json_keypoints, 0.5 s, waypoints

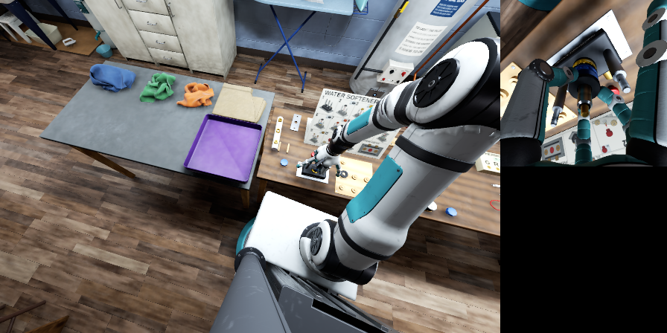R 441 23 902, 0 0 -100, 99 13 0, 35, tips 0 -24 146, 100 -33 140, 16 21 146, -15 21 146, -90 -29 145. Base. Camera -3 209 1674, 37 15 -92, 38 -93 0
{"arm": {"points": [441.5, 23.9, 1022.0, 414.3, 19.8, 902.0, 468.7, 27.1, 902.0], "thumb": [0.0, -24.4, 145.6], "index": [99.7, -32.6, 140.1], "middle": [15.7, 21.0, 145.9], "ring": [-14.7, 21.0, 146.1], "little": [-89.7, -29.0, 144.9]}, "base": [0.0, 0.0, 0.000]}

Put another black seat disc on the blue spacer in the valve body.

{"arm": {"points": [441.3, 24.4, 1012.1, 421.9, 21.2, 892.1, 461.5, 26.5, 892.2], "thumb": [0.0, -5.4, 135.6], "index": [99.6, -32.1, 140.6], "middle": [5.8, 6.0, 136.9], "ring": [-4.7, 5.0, 137.1], "little": [-89.3, -28.8, 145.1]}, "base": [0.0, -0.1, 0.000]}
